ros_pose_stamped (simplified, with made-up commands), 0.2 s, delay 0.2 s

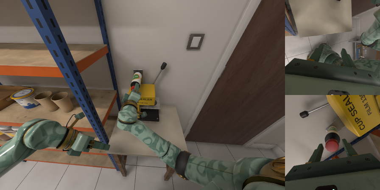R 596 -155 333, 90 -43 1, 21 42 -88, 62. L 398 59 226, -6 -62 -78, -66 -56 50, 58. Base. Head -22 38. Camera 161 -32 648, 73 -29 -62, -37 -93 0
right_pose: {position: {x: 0.5958, y: -0.1548, z: 0.3333}, orientation: {x: -0.218, y: 0.669, z: -0.491, w: 0.514}}
right_gripper: {position: 0.0624}
left_pose: {position: {x: 0.3985, y: 0.0589, z: 0.2260}, orientation: {x: 0.877, y: -0.345, z: 0.091, w: 0.320}}
left_gripper: {position: 0.0583}
base: {forward: 0.0000, left: 0.0000, turn_left: 0.000}
head: {pan: -0.379, tilt: 0.665}

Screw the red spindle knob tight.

right_pose: {position: {x: 0.5691, y: -0.1412, z: 0.3340}, orientation: {x: -0.218, y: 0.669, z: -0.490, w: 0.514}}
left_pose: {position: {x: 0.3985, y: 0.0590, z: 0.2260}, orientation: {x: 0.877, y: -0.345, z: 0.091, w: 0.320}}
base: {forward: -0.0001, left: 0.0001, turn_left: 0.000}
head: {pan: -0.378, tilt: 0.665}
